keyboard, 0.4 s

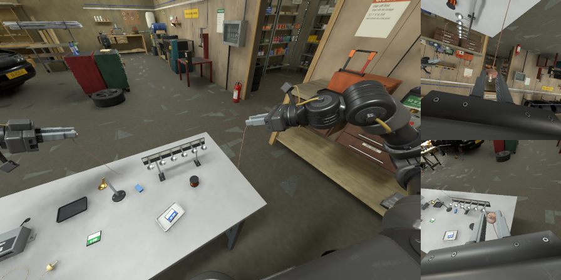R 151 285 441, -72 47 51, 59 0 81, 21. L -464 286 369, 64 39 66, -72 0 70, 21. Base. Camera 623, 0 65 76, 100 0 0

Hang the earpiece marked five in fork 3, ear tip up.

R> a1 x3 L> a1 x3 B -96 -5 5.6
